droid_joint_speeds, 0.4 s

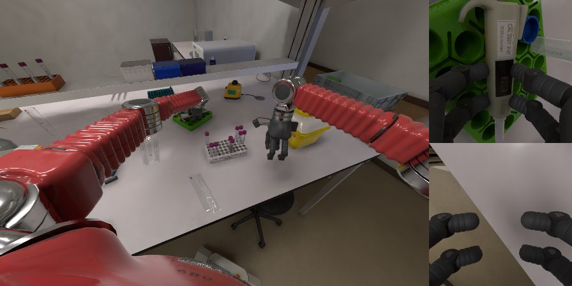R joints 86 9 -84 72 89 -102 50, 520 -16 1058, -15 -10 -98, 96 23 -17, 36, tips 18 -26 131, 18 26 130, -18 26 131, -18 -26 130. L joints 75 29 -84 37 44 -61 -107, 755 487 968, 41 49 -77, 49 59 64, 18, tips 19 16 145, 18 -18 146, -18 -17 146, -18 17 146. Torso joints 541. Camera 93 34 1469, 65 30 -69, 42 -91 0

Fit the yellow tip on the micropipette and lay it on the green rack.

[0.00, 0.00, 0.00, 0.00, 0.00, 0.00, 0.00, 0.71, 0.000, 0.000, 0.000, 0.000, 0.000, 0.000, 0.000, 0.000, 0.000, 0.000, 0.000, 0.000, -0.03, -0.04, 0.00, -0.07, 0.00, 0.05, -0.01, 0.97, 0.000, 0.000, 0.000, 0.000, 0.000, 0.000, 0.000, 0.000, 0.000, 0.000, 0.000, 0.000, 0.000]
